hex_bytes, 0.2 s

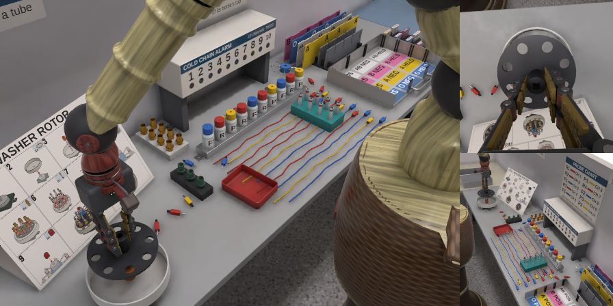R -223 701 552, 0 100 0, -70 0 -72, 28. Base. Camera 871, 0 65 76, 100 0 0

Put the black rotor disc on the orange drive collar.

7FF7FB8F4800800800DC9800800800
